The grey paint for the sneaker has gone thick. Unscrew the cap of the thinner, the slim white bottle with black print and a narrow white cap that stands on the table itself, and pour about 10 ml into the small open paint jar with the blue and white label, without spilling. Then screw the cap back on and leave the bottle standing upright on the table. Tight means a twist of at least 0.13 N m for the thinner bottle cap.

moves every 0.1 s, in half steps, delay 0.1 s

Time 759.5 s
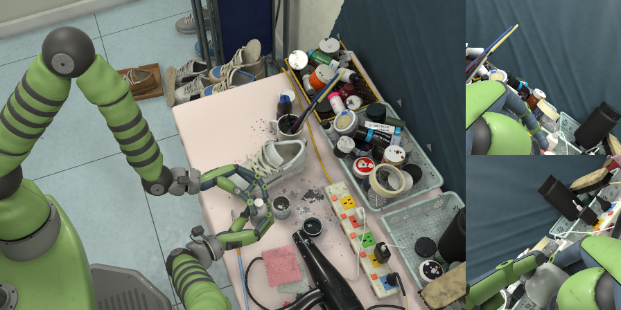C558 R494807405536516592593502463013t512533648i525564642m506557642e471736300 L495793396577538448441510420018t517482647i515432644m506466582e404695435

hold
R498498500500500500500
Lt499505499
L498498500t499497499i500503500
Lt499495499i500505500
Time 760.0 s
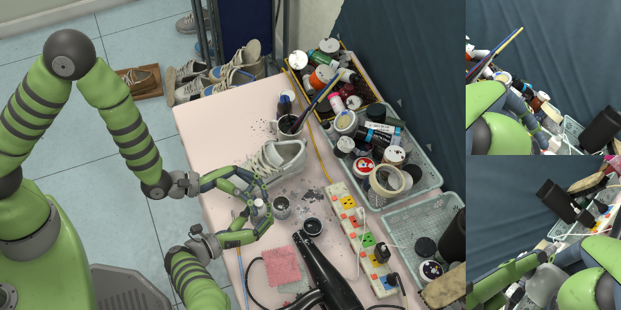C558 R494807405537516592593502462013t512533648i525564642m506557642e471736300 L495793396577538449442510419016t517480647i515433644m506466582e404695435

hold
Lt499502499i500505500
Li500505500
Li500505500
Li500505500
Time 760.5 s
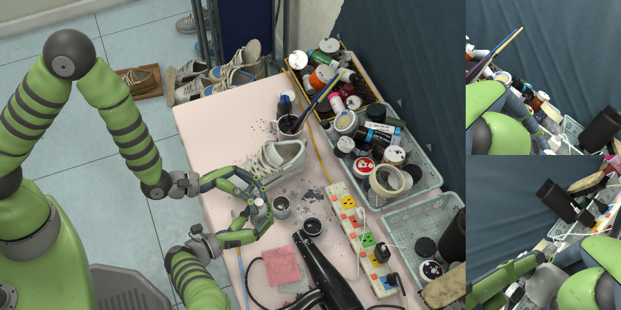C558 R494807405537516592593502462013t513533648i525564642m506557642e471736300 L495793396577538449442510419011t516479647i515439644m506466582e404695435

R498498500 Lt500487499i501510496m500500498
Lt500473498i502521490m501500496
Lt501462496i503530485m501500496
Lm501500496
Rt504528494 Lt501464495i501533484m500500496
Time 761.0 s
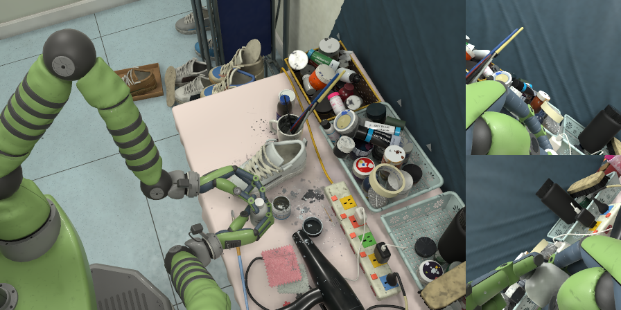C558 R494807405537516592593502462013t513533648i525564642m507557642e471736300 L495794396577538449442509419007t517475647i528441644m507465578e404695435

Lm500500496
Lt502464495m500500496
hold
hold
L500498500502502498500t504466496m501500496
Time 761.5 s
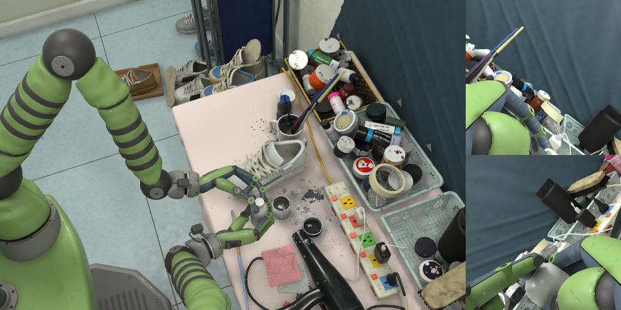C558 R494807405537516592593502463015t512531648i525564642m506557642e471736300 L495793396577538449442509419006t516473646i517439644m506465576e404695435

R496498499500494500500 L502498500502508498500
R494498497500484500500 L502498502500516498500
R493498495500472498500 L502496502500528500500
R493498493500462498500 L501498504500538500500
R493498493500456498500 L503498505500544500500
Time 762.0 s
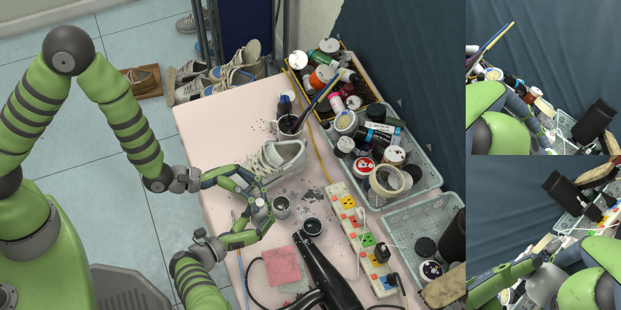C558 R493807405520516597598502479015t512531648i524565642m506557642e471734294 L495793396567538437429510430006t517473647i517439644m507465576e402695440

R493498493500454500500 L503498505500546500500
R493498493500454500500 L503498505500546500500t504466496m500500496
R493498491498454498500 L503498505500546500500
R495500491498454498500 L504498503500546500500
R495500491498454498500 L504498503500548500500
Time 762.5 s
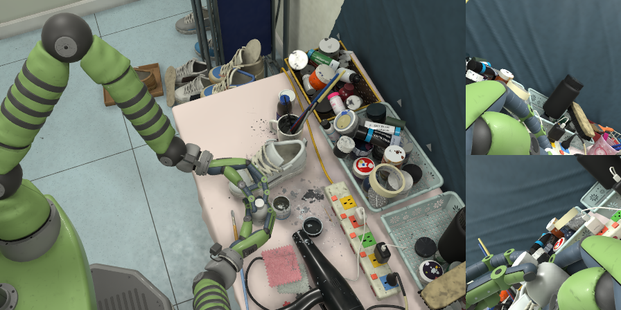C558 R490807403490515598600502510015t512531648i524564642m507557642e469732282 L495793396545538419411510455005t517472647i517439644m506465574e399699452

R497500493500454500500 L506498503500548500500t505466495m501500496
R497498493500454500500 L506498503500548500500
R499498494498454500500 L506498501500546500500
R499500492498454498500i496478494e503528478 L504498499500546500500
R501500492498454498500e505516505 L504498499500546500500m500500496
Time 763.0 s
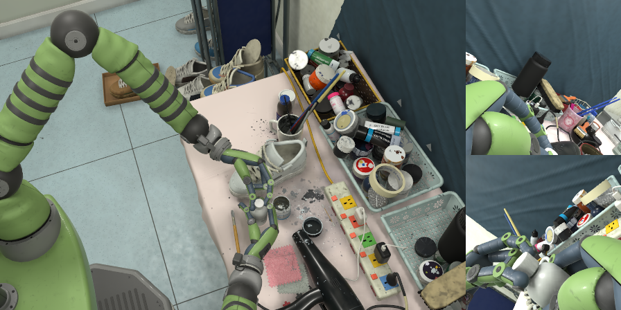C558 R488807401458515589591502542015t511531648i524564642m507557642e469738272 L495793397515538409401510487005t518472647i517439644m507465573e400707461

R501500494498454500500 L505500497500548500500
R501500494498454500500 L505498497498548500500
R501498496498452502500 L503498494498548500500m500500496
R501498496498452502500 L503498492500548500500
R501498496498452502500 L503498492500548500500
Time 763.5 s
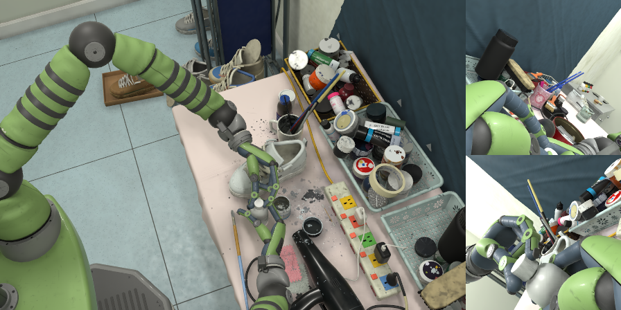C558 R487807398431516571572501570015t510530647i524564642m507557642e471737281 L495794398484538409403510521005t517472647i517439644m506465570e409716459

R501498496500452502500 L504498490500548500500m501499497
R501498496500450502500 L502498490500548500500
R501498496498450502500e515538575 L502496490500548500500
R503496496498452502500 L502496490500546500500
R502496498498460502500 L500496488498540502500
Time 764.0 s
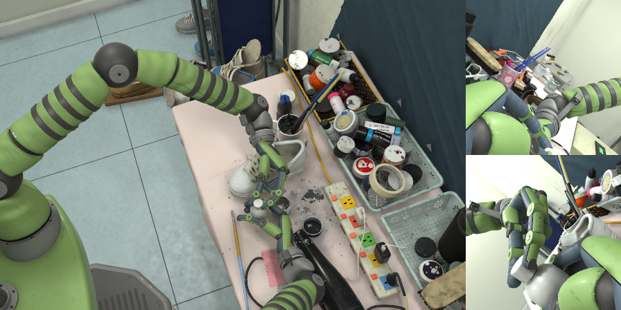C558 R487807395410516541541501591015t510530647i524564643m507557642e473743295 L496794398452539421417510555006t517472647i517439644m507465569e420728452

R500498498498468502500t508530495i496479494m499491496 L498498490498532502500
R498496500498480502500 L495496491
L495496491500510500500t506466495i502533484m500499497
hold
hold
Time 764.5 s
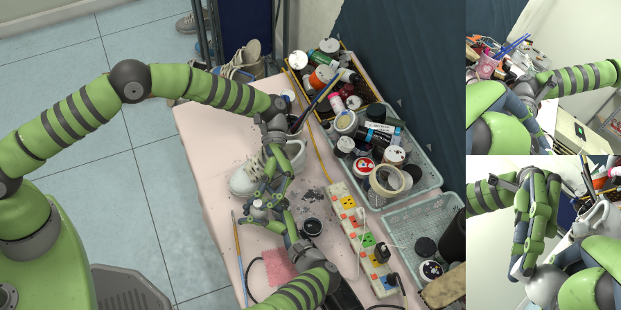C558 R487808394406516531532502595015t510530647i524564643m506557642e474746301 L495794398444538427424510564006t518472647i513439644m507464568e425735448

Lt505466495i506532486
Rt509530495 Lt503474497i505525490m500500499
L493498493t501491500i502509498
Lt500501500i499500500m500500501
Lt500501500i498499500m501500500
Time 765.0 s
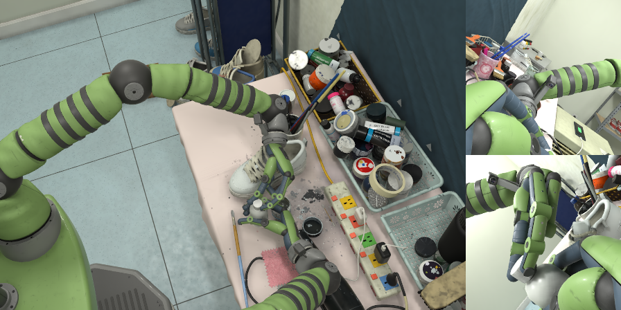C558 R487808394406516531532502595015t511530647i524564643m506557642e474747301 L495794398444538427424510564008t518474647i514438644m506464568e425735448

R497494504 Lt500501500i498498499m501500500
Lt500501500i499498499m500500499
Lt500506500i500495499m500501501
Lt498509500i501495500m500499504
Lt497510499i502497500m500500506
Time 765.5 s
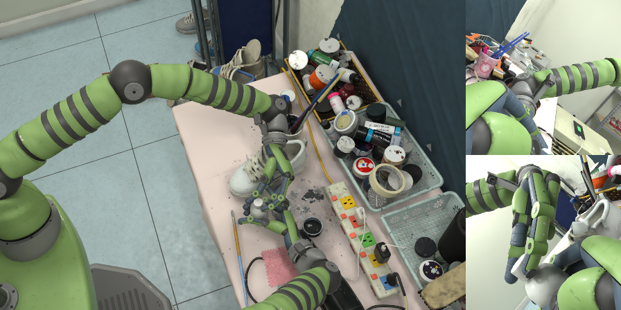C558 R487808394406516530531502595015t513530648i524564643m506556641e474747301 L495794397443538427424510564019t518482647i513432643m507465570e425734448

Lt496509499i502500501m500501505
L498496500t495506499m500504507
R498504500 L500490502i501501500m500503506
R496514499500504500500 L503478505t498499500
R494520501500512500500 L508462513500498500500t499496500
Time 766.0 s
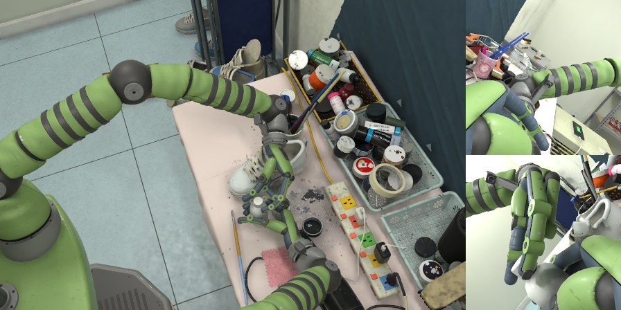C558 R487808394406516531531502595015t514530648i524564643m506556641e474747302 L495793398443538427424510564025t515490646i515433644m506467575e425734448

R493518505500522500500t504530495i497478493m499493497 L508446528500494500500m500501504
R491514507500532500500 L494440550500482500500t499496500
R491510509500540500500e497482443 L477442571500472500500t499497500m500501504
R489506508500544498500e495482430 L460452587500462500500m501500503
R488502510500546498500 L451460592500460500500
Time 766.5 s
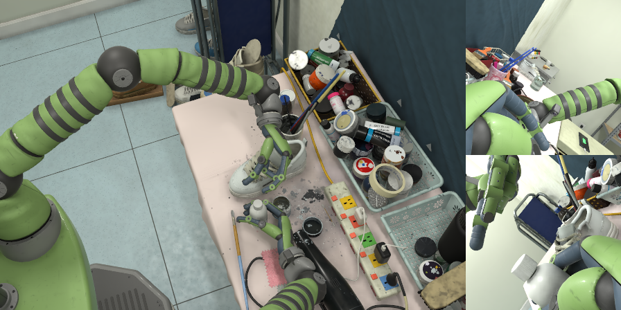C558 R486812397416516552553502585014t512531648i524564642m505556641e473744292 L494782408454538420416510553021t516486646i515433644m506467577e416723454

R490502511500548498500 L447466591500458500500m500500503
R490502511500548500500 L450470587500460500500m500500503
R490500511500546500500 L454474576500464500500
R490498511500546500500 L462478563500470500500e433458530
R492498511500544500500 L471482546500478500500
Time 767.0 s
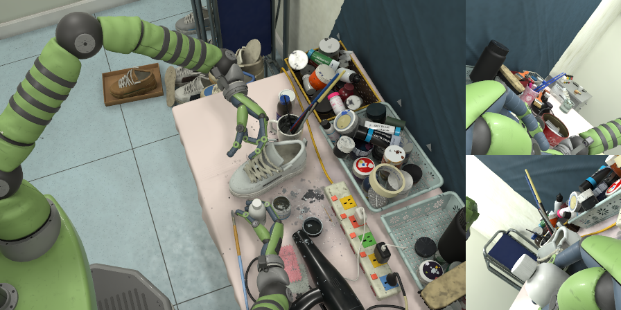C558 R486812401439516578579502561014t512531648i524564642m505556641e472744276 L486775426479538410404510526021t516485647i515433644m506466578e398707463

R492500511500544500500 L481488533500484500500
R492500511500540500500t504529495i497478494m500493498 L487492516
R492502511500540500500e500520488 L495496507
R492504511500540500500e504498515 L496496501
R494510511500544500500
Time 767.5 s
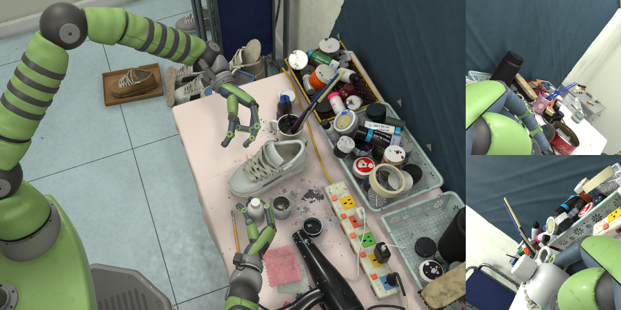C558 R486813405468515594595502532014t511532648i524564643m505557642e471750269 L484774430486537408402510519021t516485647i515433644m506466578e393705465

R496516512498546500500
R498522512498548500500
R498536510498546500500
R498552510498544500500
R499564508498536500500
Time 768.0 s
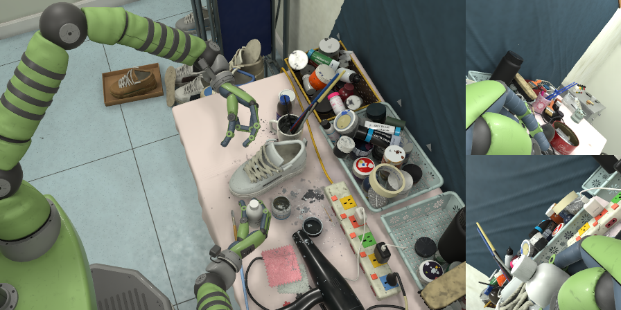C558 R488819407498516599600503502014t511532648i524564643m506557642e474752281 L483774430485537408402510520021t516485647i515433644m506466578e393705465

R497564506500524500500
R498554502
R498538500500504498500m500491497
R500524498
R500514498
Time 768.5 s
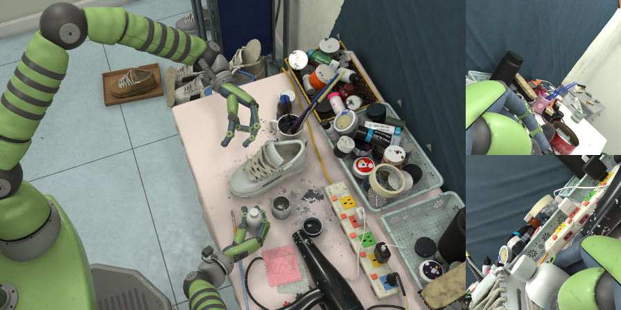C558 R488830408509516598600502491014t511532648i524564643m506557642e476763286 L484774430485537408402510519021t516485647i515433644m506466578e393704465

R498506500
R498502500
hold
hold
hold
